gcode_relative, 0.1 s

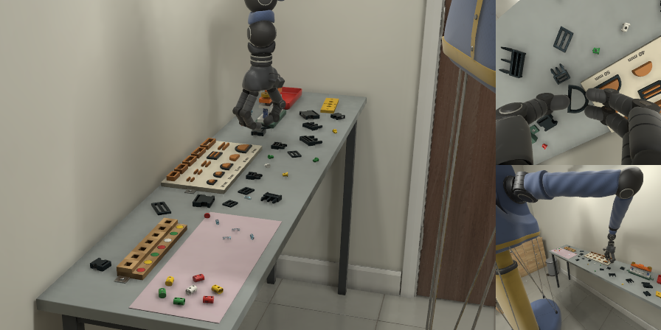R 476 -732 63, 0 -1 -100, 82 57 -1, 24, tips 0 -25 159, 15 21 160, -15 21 160. Base. Camera 647 1338 722, -6 -93 -35, -100 6 1

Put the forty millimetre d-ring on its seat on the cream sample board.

G91 G1 X12.7 Y19.3 Z0.1 A-0.2 B-0.2 C-8.5 S8.9
